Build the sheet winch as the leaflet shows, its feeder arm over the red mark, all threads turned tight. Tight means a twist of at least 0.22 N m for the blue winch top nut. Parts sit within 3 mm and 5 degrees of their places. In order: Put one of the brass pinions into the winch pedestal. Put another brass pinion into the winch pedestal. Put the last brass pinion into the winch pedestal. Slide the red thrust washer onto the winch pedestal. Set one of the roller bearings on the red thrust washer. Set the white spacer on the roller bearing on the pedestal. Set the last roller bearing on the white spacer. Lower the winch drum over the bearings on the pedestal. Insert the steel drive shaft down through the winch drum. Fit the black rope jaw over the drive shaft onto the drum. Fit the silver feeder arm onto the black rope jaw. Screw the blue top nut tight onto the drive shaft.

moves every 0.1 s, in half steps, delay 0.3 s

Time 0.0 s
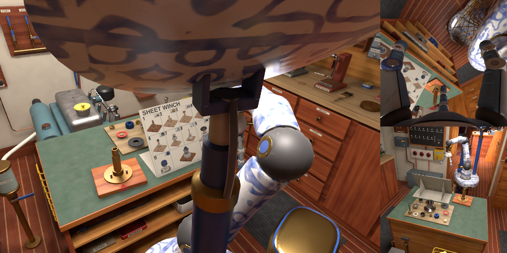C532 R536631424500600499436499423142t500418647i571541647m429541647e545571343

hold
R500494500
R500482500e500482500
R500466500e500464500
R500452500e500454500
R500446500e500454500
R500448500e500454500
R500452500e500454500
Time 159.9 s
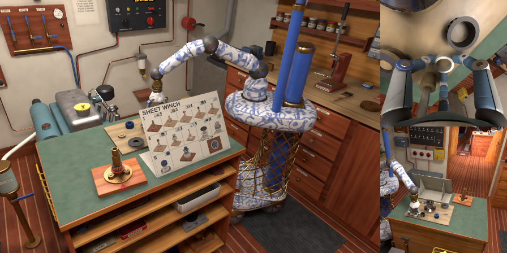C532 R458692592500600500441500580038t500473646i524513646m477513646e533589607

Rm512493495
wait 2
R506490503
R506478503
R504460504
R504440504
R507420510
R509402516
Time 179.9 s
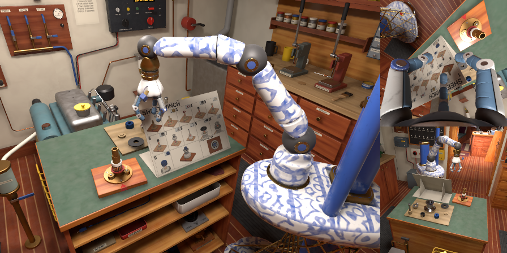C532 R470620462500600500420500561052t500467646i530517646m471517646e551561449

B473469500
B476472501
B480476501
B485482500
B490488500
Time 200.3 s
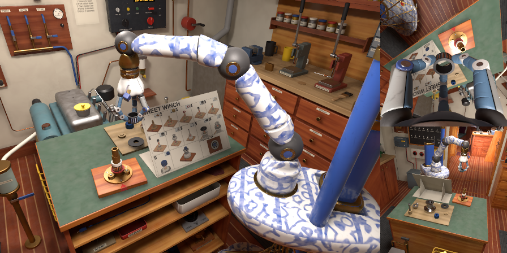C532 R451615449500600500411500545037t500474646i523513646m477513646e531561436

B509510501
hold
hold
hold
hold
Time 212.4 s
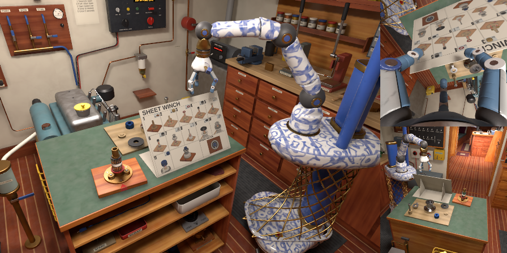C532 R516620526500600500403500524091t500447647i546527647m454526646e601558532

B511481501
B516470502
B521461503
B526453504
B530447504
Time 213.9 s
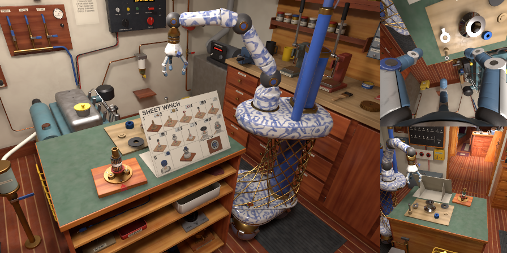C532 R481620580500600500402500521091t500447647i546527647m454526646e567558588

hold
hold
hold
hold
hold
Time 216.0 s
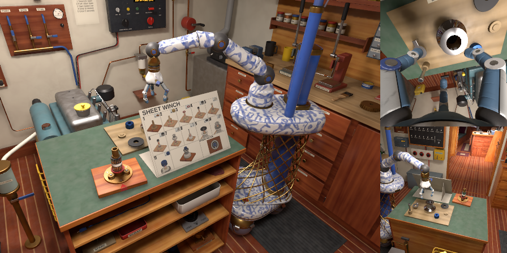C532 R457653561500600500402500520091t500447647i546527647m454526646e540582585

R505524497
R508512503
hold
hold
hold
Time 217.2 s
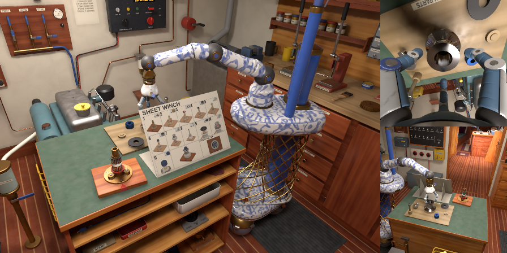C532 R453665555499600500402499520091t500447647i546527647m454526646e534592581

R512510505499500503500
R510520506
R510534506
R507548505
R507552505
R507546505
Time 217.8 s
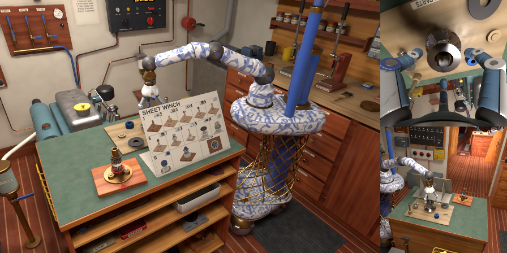C532 R453666555498600500402499520091t500447647i546527647m454526646e535591581

R507532505
R508522503
hold
R507504505
hold
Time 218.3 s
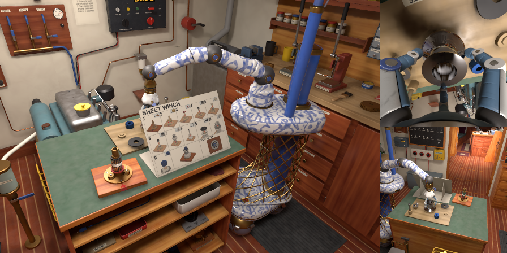C532 R453677555498600500402499520091t500447647i546527647m454526646e534594581

Rt500506500i495497500m505497500
Rt500511500i490494500m510494500
Rt500512500i490494500m510494500
Rt500512500i490494500m510494500
Rt500512500i490494500m510494500
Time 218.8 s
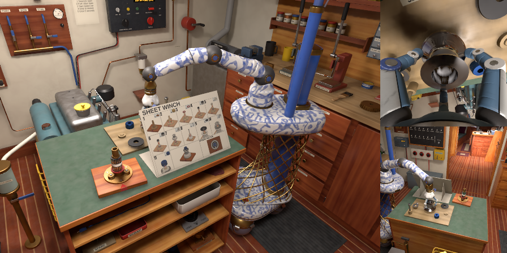C532 R453679555498600500402498520091t500447647i546527647m454526646e533595581

Rt500512500i489494500m510494500
Rt500513500i489494500m510494500
Rt500504498i495497498m505497498
Rt500512495i485490494m515491494
Rt500520491i475484487m525485487
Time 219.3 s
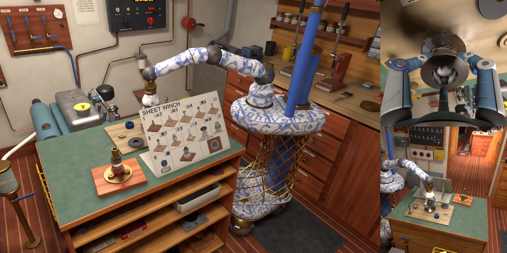C532 R453679555498600500402498520057t500465647i532518647m469518647e533595581

Rt500523490i472483486m528484486
Rt500523491m527484487
Ri473484487
Rt500522492
hold
R509494504
R509486504
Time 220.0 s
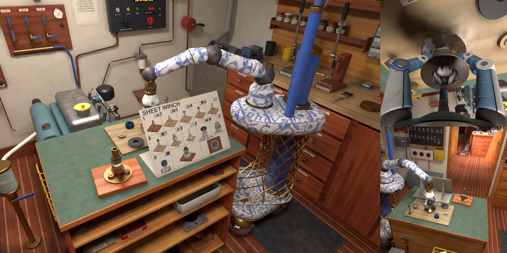C532 R453679555498600500402498520052t500467646i530518646m471517646e533595581

R511470508
R515454517
R525434527
R533418537
R538410543
R541408549
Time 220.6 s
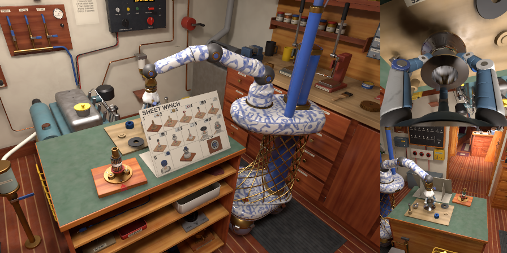C532 R454674556498600500402498520052t500467646i530518646m471517646e535591582

R543406550
R544406551i474482487m527485488
R543408552
R543408552
R543410552
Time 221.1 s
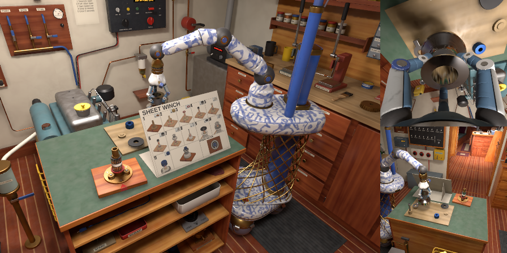C532 R462652566498600499402498520052t500467646i530518646m471517646e545573588

R544408551
R545410553
R545410553
R543416552501500497500
R540422547
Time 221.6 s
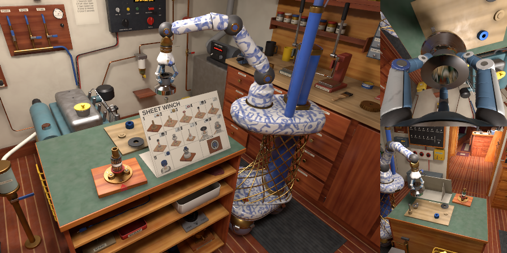C532 R473628578498600499402498520052t500467646i530517646m471517646e558560594

R534434539
R528448533
R520462526
R515476520
R510488511
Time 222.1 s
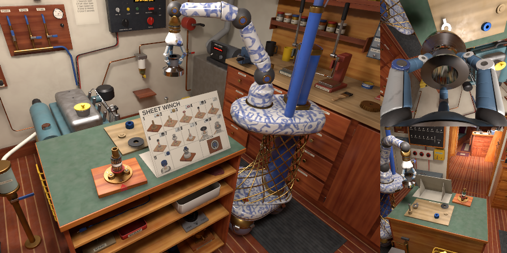C532 R482609589498600500402499520052t500467646i530517646m471517646e568554598

hold
R505498504
hold
hold
hold
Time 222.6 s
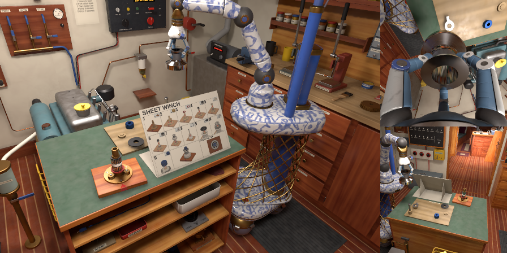C532 R485602593499600500402499520052t500467646i530517646m471517646e570553600

hold
R505500504
hold
R505500504
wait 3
B499503500
B496507499
Ri472484487m526484488 B493512499
B491517499
B489522498
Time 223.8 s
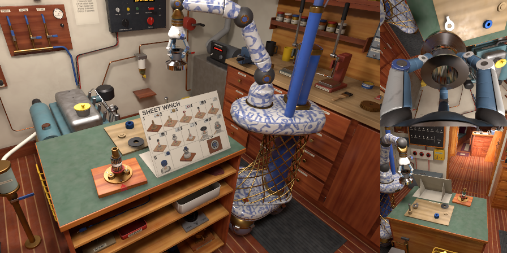C532 R485602592499600500402499520052t500467646i530517646m471517646e570553599

B486526497
R505500504 B484530497
B483533498
Ri473482487 B482536497
B480538497
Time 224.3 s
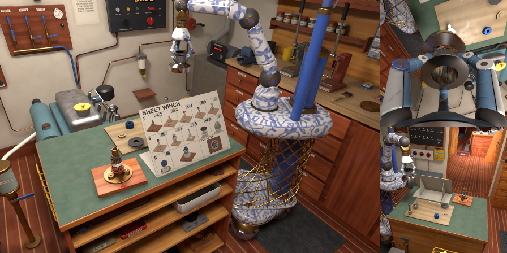C532 R492602583499600500402499521052t500467646i530518646m471517646e575553591

B479540496
B478541497
B478541496
B478541496
B479539496
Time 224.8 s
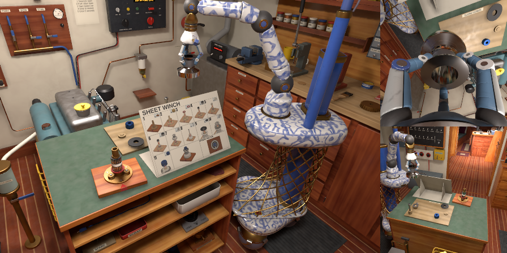C532 R503602566499600500402499522052t500467646i530518646m471517646e586553573

B480538497
B482536497
B483533497
B484529498
B486525498
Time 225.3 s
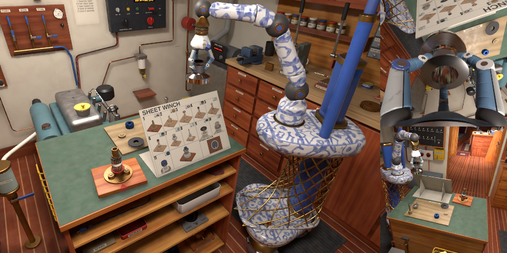C532 R515602547499600500403499523052t500467646i530518646m471517646e598553553

B489521498
B492517498
B494512499
B496507500
B499504500
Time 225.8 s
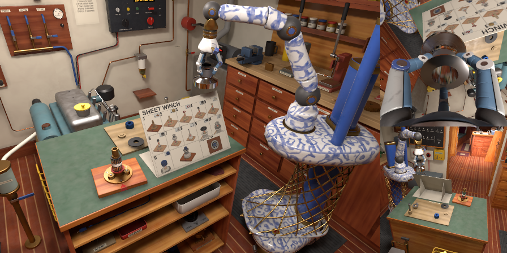C532 R522602535499600500403499524052t500467646i530518646m471517646e607553540

B502507498
B504515494
B506526491
B507535488
B509542486
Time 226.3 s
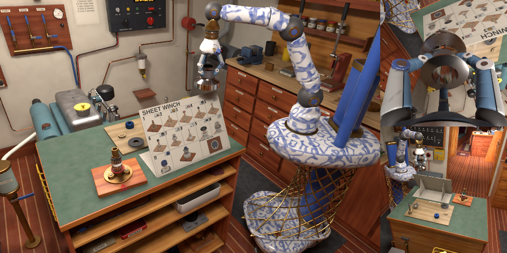C532 R523602532499600500403499525052t500467646i530518646m471517646e608553535

B511548483
Ri474482487 B512552482
B513555480
B513557480
B513557480
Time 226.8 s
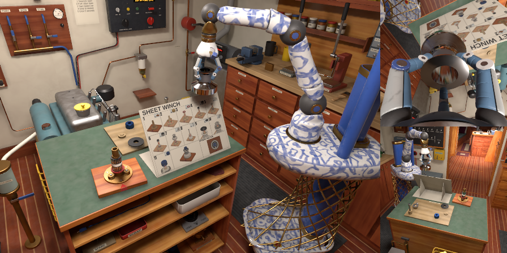C532 R519602518499600500404499529052t500467646i530518646m471517646e604553519

B513556480
B512554481
B511548483
B510542484
B508536488
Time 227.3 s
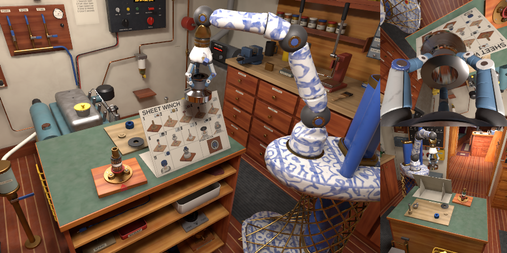C532 R512602501499600500407499536052t500467646i530517646m471517646e597553494

B505529492
B504518495
B503506499
B504504498
B508508498
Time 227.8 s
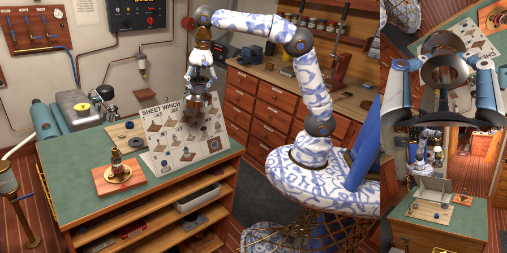C532 R511600486497600500409498541052t500467646i530517646m471517646e591552474

B514516498
B521525497
B528532496
B534537495
B538540495
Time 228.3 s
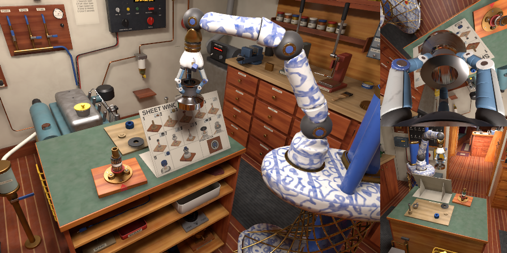C532 R502603484499600500409499541052t500467646i530517646m471517646e582555471

B541543494
B543546494
B544548494
B544548494
B543546494
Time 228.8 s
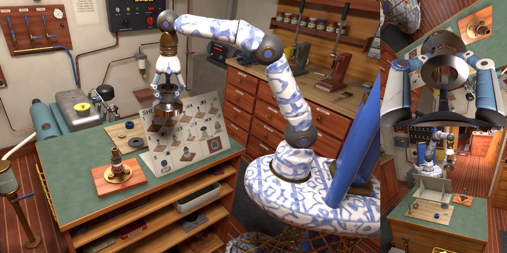C532 R480603469499600500410499543052t500467646i530517646m471517646e562555456

B540542495
B536538496
B531533496
B524527497
R504494502 B518520497
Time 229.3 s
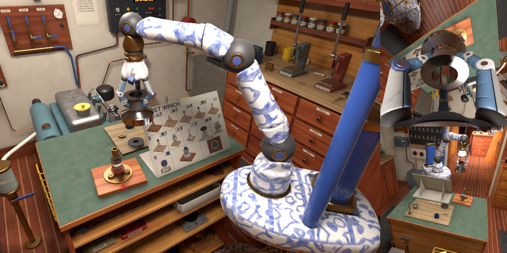C532 R455603452499600500410499544052t500467646i530517646m471517646e536555437

B512512498
hold
hold
hold
hold
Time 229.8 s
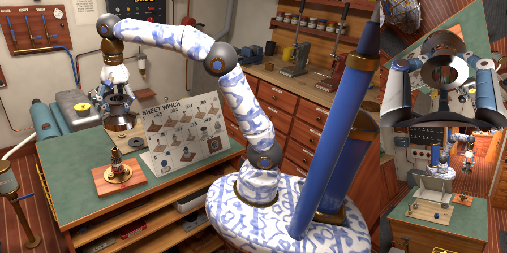C532 R443603444499600500411499545052t500467646i530517646m471517646e522555427

hold
hold
hold
R497504503
R493514507500502500500
